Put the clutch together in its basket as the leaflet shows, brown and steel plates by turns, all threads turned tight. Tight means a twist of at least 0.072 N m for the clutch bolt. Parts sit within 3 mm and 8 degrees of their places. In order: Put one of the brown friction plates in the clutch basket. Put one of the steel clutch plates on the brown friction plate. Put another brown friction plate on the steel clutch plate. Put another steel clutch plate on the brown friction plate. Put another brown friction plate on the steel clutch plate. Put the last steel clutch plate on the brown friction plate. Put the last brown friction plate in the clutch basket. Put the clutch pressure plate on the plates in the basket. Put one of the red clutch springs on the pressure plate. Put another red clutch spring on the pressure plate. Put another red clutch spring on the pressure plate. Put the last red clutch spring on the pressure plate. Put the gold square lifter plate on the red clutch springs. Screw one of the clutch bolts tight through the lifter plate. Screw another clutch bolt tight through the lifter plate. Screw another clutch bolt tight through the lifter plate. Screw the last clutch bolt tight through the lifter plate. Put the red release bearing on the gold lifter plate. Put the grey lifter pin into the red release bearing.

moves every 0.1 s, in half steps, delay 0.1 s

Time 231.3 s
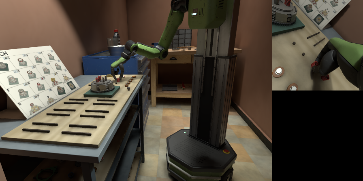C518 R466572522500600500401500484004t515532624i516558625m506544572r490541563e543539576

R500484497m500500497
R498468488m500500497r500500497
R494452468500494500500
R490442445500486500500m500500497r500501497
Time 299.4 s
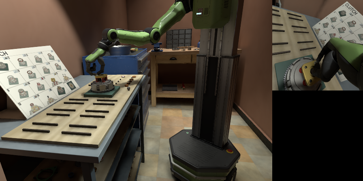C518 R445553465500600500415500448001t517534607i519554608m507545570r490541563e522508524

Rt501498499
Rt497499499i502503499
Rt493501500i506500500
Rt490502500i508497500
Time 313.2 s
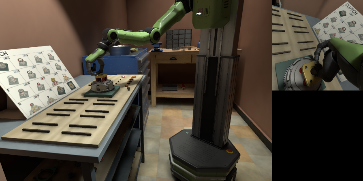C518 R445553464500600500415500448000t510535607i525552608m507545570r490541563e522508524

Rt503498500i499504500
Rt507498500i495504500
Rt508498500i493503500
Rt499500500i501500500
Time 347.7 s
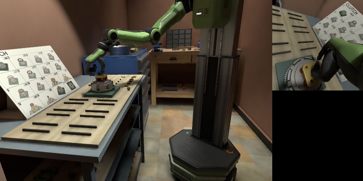C518 R445554464500600500415500448006t519531606i519560608m506543574r490540566e522508524

hold
R500500500501496502500t499501500i500501500
R500498500507488505500
R500498497511480507500
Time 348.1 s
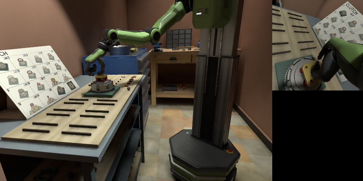C518 R445554464499600501415500447007t518531606i518563608m506543574r490540566e522508524

R502498496513476510500
R502498496513474512500
R502500499513474512500
R502500499513474512500t500500501
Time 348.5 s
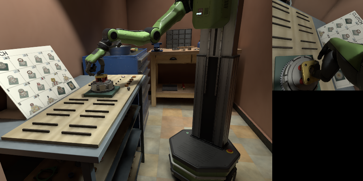C518 R444553464492599509425500433007t517531606i518563608m506543574r490540566e522508523

R503500497513474512500
R503500497512476514500
R502500499509480513500
R500498500506486510500
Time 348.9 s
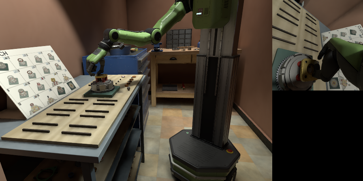C518 R444553464478596516441500419007t517531607i518563608m506543574r490540566e524510523

Rt500500499
hold
hold
Rt500505500i500495500
hold
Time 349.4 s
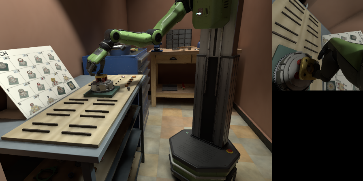C518 R444553464474595517445500417007t517531606i518563608m506543574r490540566e525510523

Rt500499500i500495500
Ri501495500
Ri501495500
Ri501495500
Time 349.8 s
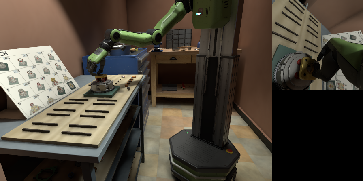C518 R444553464474595517445500417003t517532606i518557608m506543574r490540566e525510523

Rt500504499i500497498
Rt501515493i502488491m500500498r500500497
Rt503523487i505481484m500500497
Rt503525483i505478481m500500497r500500497
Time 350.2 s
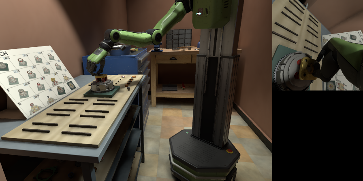C518 R444553464474595517444500417000t517534606i519554608m506543573r490540565e524510523

R502502499t504525483i506476480m500500497r500500497
Rt504526482m500500497
R500502500499504496500m500500497r500500497
R499502498495512491500m500500497r500501497
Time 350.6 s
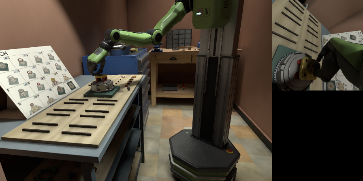C518 R444553464474595517444500417000t517535607i519554609m506543569r490540561e525510523

R497502500491520487500
R497502500487526485500m500500497r500501497
R498502501486528483500
R498502501486530486500
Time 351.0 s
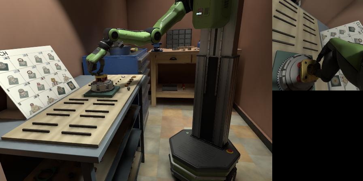C518 R445553464486598513432500427000t516535607i519554609m506543565r490542557e523508523

R498504501486530486500t505525481m500501498r500501499
R498504501484530487500
R497504503484530487500
R498504501482530489500
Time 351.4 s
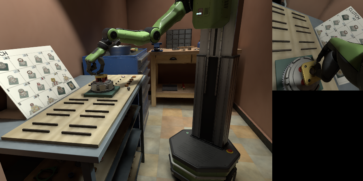C518 R445553464498600503417500444000t515535607i519554609m506544563r490543556e522507523

R498504501481530490500
R498504501481530490500
R500504503479530491500
R500506503479530491500
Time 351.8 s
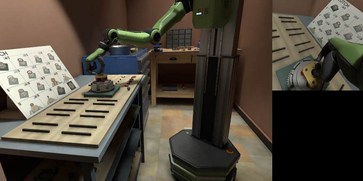C518 R445553465505599488407500463000t515535607i519554609m506544563r490543556e523509525

R498506501481528493500t506526480m500501500r500501500
R500506500482524494500
R500506500486518496500
R499504498493508498500
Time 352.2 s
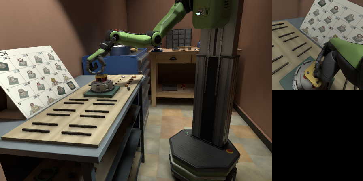C518 R445553465505596474402500482000t515535607i519554609m506545563r490543556e524513527

hold
hold
R499502498
hold
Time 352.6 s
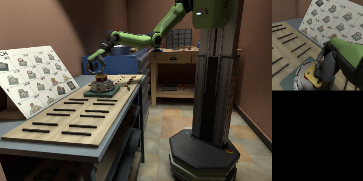C518 R445553465505596472401500484000t515535607i519554609m506545563r490543556e525514528

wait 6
Rt506521485i505480486
Rt502508496i501493496
Rt500499500i500501500
R499502498t500498500i500502500
Rt500496500i500504500
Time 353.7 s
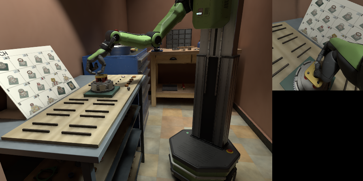C518 R445553464505596472401500484001t515534607i519555609m506545563r490543556e525514528

Rt500495500i499505500
R500500500t501492500i499509499m500499505r500498504
Rt502496499m500498507r500497506
Rt502500499m500498508r500497507
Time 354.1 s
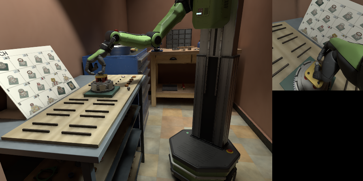C518 R445553464505596472401500484010t515528607i518561608m506545564r490543557e525514528

Rm500500506r500499505
Rr500500504
Rt500501500m500500502
hold
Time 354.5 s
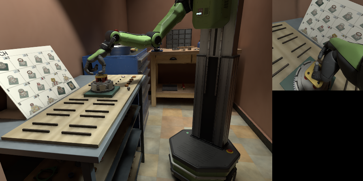C518 R445553464505596472401500484012t517528606i518565608m506544573r490540565e525514528

R502498499503496500500m500500501
R500498497504494502500
R500496497507492502500
R500492497510488502500
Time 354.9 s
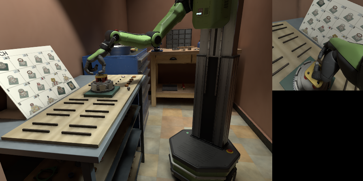C518 R445553464505596474402500481011t517529606i518565608m506543574r490540566e524514528

R500486497514484504500
R499484498515480506500
R499482498516476507500
R500482497518476506500
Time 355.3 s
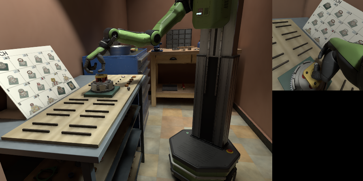C518 R445550464505598483405500470011t517529606i518565608m506543574r490540566e523511526

R500484497516476507500
R500484497514478507500
R502488499512482505500
R502490499508486504500
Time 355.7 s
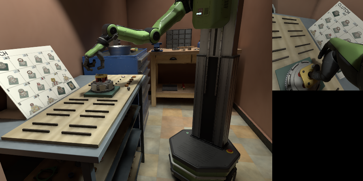C518 R445547464502600496411500453011t517529606i518565608m506543574r490540566e522508524

hold
hold
R500500500500500500500
hold
R503500503
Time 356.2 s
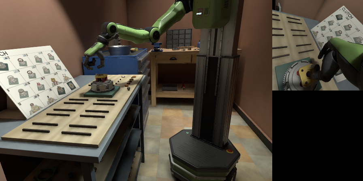C518 R445546464500600500415500448011t517529606i518565608m506543574r490540566e522507523

R516500518500502500500
R532500538500506500500
R551502557500508500500
R562502570500510500500
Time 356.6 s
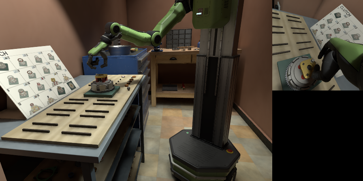C518 R449546470500600500413500450011t517529606i518565608m506543574r490540566e524513527

R568504574500510500500
R568506574502510499500
R564516572502510499500
R562526570502510499500
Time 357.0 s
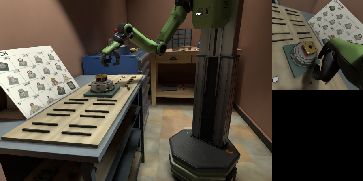C518 R464547486499600500410499457011t517529606i518565608m506543574r490540566e534528540

R563538568502510499500
R560546565502508499500
R555554561502508499500
R548556554
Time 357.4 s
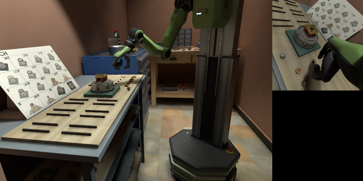C518 R477555500500600500407500463011t517529606i518565608m506543574r490540566e545537556

R531552534
R516542515
R505526503
hold
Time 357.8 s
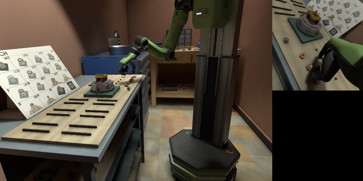C518 R483565507500600500407500464011t517529606i518565608m506543574r490540566e554541566

hold
hold
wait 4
R499526498500498500500
R499550498
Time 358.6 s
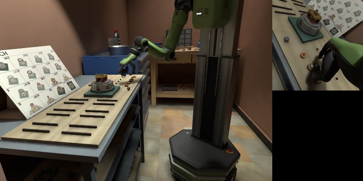C518 R483566506500600500407500464011t517529606i518565608m506543574r490540566e554541566

R498552501500496500500
R497538500
R499522498
hold
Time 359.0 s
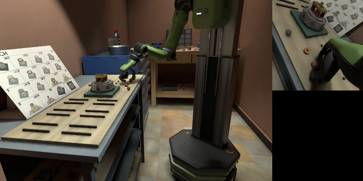C518 R482576506500600500408501462011t517529606i518565608m506543574r490540566e556542567

hold
hold
Rt500505500i500495500
hold
Ri500495500
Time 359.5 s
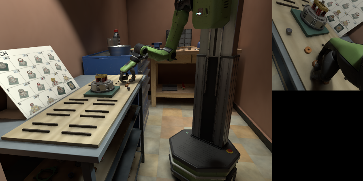C518 R482577506500600500408500462007t517531606i518563608m506543574r490540566e556542567

Ri501495500
Ri501495500
Rt501496500i501495500
Rt501499500i500499500
